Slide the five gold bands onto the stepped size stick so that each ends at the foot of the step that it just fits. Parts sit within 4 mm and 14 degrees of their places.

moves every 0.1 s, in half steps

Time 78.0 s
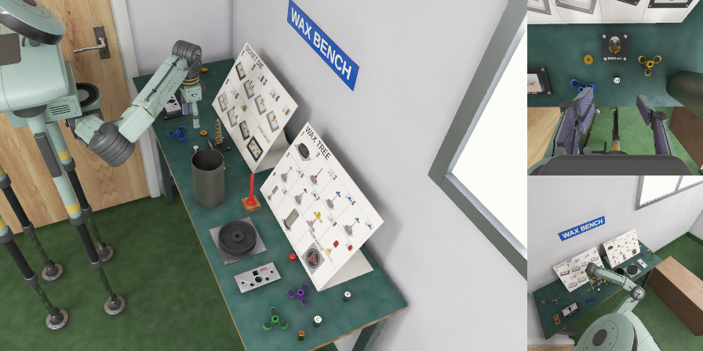C547 R452748547500600499540499408069e406715475

hold
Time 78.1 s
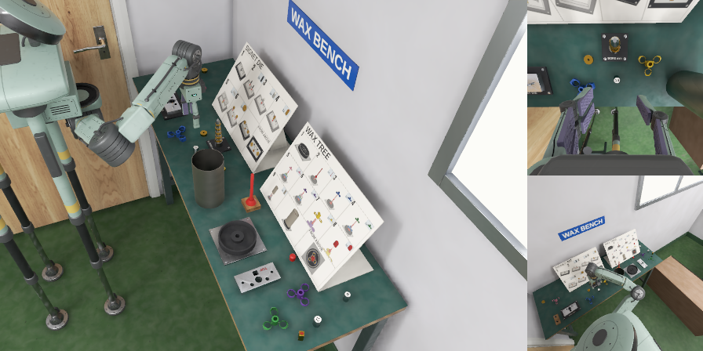C547 R452748547500600499540499408069e406715475

done
